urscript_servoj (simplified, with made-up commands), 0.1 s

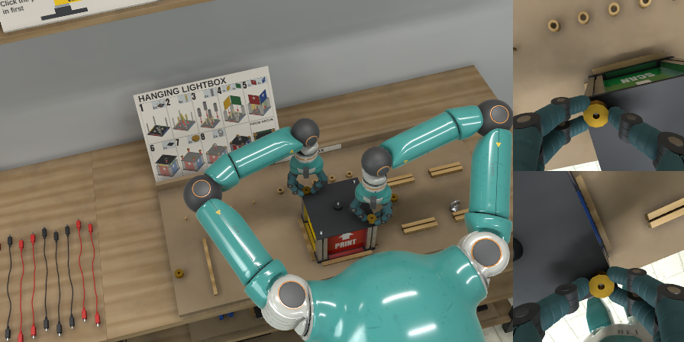R joints 144 58 -83 129 -61 82 30, 328 -55 162, 1 -1 -100, -35 -94 1, 16, tips 0 -17 145, 12 17 146, -12 17 147. L joints 129 58 -75 105 -71 94 -29, 466 81 161, 0 -1 -100, -28 -96 1, 16, tips 0 17 145, 12 -16 146, -12 -16 146. Torso joints 362. Base. Camera -558 350 1549, 63 -8 -77, -22 -97 -8
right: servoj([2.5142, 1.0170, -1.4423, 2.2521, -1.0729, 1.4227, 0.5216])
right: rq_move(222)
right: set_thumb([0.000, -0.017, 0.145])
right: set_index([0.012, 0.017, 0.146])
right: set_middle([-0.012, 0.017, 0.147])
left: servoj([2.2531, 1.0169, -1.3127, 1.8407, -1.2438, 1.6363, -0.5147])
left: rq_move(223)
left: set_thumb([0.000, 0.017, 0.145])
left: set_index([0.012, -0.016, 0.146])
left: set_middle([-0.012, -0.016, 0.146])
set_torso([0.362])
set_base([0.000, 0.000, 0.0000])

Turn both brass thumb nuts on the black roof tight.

right: servoj([2.5680, 1.0260, -1.5075, 2.2532, -1.0576, 1.3773, 1.0092])
right: rq_move(253)
right: set_thumb([0.000, -0.014, 0.144])
right: set_index([0.012, 0.014, 0.145])
right: set_middle([-0.012, 0.014, 0.146])
left: servoj([2.2124, 1.0129, -1.2564, 1.8511, -1.2688, 1.6683, -1.0218])
left: rq_move(253)
left: set_thumb([0.000, 0.012, 0.143])
left: set_index([0.012, -0.011, 0.144])
left: set_middle([-0.012, -0.013, 0.145])
set_base([0.000, 0.000, -0.0001])
